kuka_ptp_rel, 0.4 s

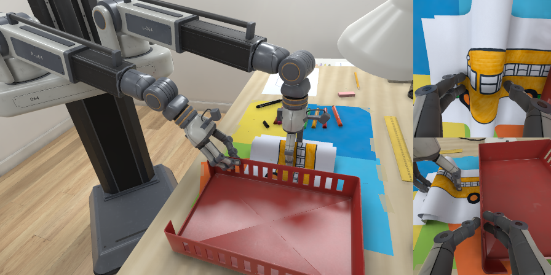R joints -40 75 131 8 -31 80, 583 293 58, 50 50 -70, 71 -71 0, 3, tips 0 -10 145, 12 9 146, -12 9 146. L joints 29 80 204 0 -80 105, 591 468 18, 0 1 -100, 70 -72 0, 67, tips 0 47 146, 12 -37 146, -12 -37 146. Torso joints 600. Camera 1088 67 496, -80 26 -55, 38 92 -12

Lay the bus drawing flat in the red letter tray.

R: GRIP(0.0)
R: SET_thumb({thumb_x 0.0, thumb_y 3.5, thumb_z -1.5})
R: SET_index({index_x 0.0, index_y -1.7, index_z -0.6})
R: SET_middle({middle_x 0.0, middle_y -2.2, middle_z -0.4})
L: PTP_REL {A1 -0.77, A2 0.23, A3 1.8, A4 0.00, A5 -0.23, A6 0.78}
L: GRIP(36.9)
L: SET_thumb({thumb_x 0.0, thumb_y -13.5, thumb_z 0.0})
L: SET_index({index_x 0.0, index_y 6.9, index_z 0.2})
L: SET_middle({middle_x 0.0, middle_y 10.6, middle_z 0.2})
